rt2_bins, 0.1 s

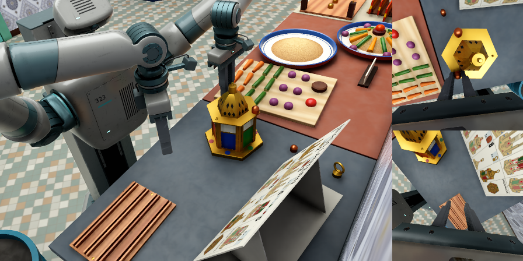R 467 -96 240, 0 0 -100, 82 -58 0, 42. L 387 254 153, 0 0 -100, 4 -100 0, 22. Base. Camera 939 -449 794, -53 52 -67, 75 66 -8

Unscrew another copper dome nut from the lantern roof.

0 128 128 128 128 128 128 170 128 128 128 128 128 128 223 128 128 128
